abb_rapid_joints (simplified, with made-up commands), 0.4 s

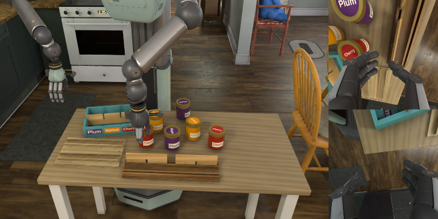R joints 79 55 -113 116 -63 -20 133, 396 -267 937, 1 0 -100, 97 25 1, 91, tips 0 -55 145, 23 54 146, 0 53 147, -23 54 147. L joints 85 29 -119 71 -62 11 -28, 569 247 934, -11 -3 -99, 94 31 -11, 23, tips 0 21 145, 23 -20 146, 0 -20 147, -23 -20 146. Torso joints 912. Base. Camera 1441 691 1703, -78 -31 -55, -36 93 -2
T_ROB_R: MoveAbsJ [79.1,54.6,-112.6,116.1,-63.2,-19.5,133.5], v10, fine, tool0;
T_ROB_R: g_MoveTo 90.6;
T_ROB_R: Set_thumb [0.0,-55.2,145.2];
T_ROB_R: Set_index [23.0,53.6,146.4];
T_ROB_R: Set_middle [0.0,53.1,146.7];
T_ROB_R: Set_ring [-23.0,53.6,146.8];
T_ROB_L: MoveAbsJ [85.1,29.0,-118.8,70.6,-62.4,11.2,-28.0], v10, fine, tool0;
T_ROB_L: g_MoveTo 23.1;
T_ROB_L: Set_thumb [0.0,21.2,144.6];
T_ROB_L: Set_index [23.0,-19.6,146.4];
T_ROB_L: Set_middle [0.0,-19.6,146.6];
T_ROB_L: Set_ring [-23.0,-20.2,146.4];
Set_torso [912.3];
Set_base [0.0,0.0,0.0];

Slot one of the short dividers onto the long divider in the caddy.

T_ROB_R: MoveAbsJ [79.1,54.6,-112.6,116.2,-63.2,-19.6,133.5], v10, fine, tool0;
T_ROB_R: g_MoveTo 91.6;
T_ROB_R: Set_thumb [0.0,-55.4,145.2];
T_ROB_R: Set_index [23.0,53.9,146.4];
T_ROB_R: Set_middle [0.0,53.4,146.7];
T_ROB_R: Set_ring [-23.0,53.9,146.8];
T_ROB_L: MoveAbsJ [82.9,27.0,-121.0,61.0,-60.4,14.8,-34.9], v150, fine, tool0;
T_ROB_L: g_MoveTo 22.9;
T_ROB_L: Set_thumb [0.0,21.3,144.5];
T_ROB_L: Set_index [23.0,-19.7,146.3];
T_ROB_L: Set_middle [0.0,-19.7,146.5];
T_ROB_L: Set_ring [-23.0,-20.3,146.3];
Set_base [-0.1,-0.1,0.0];
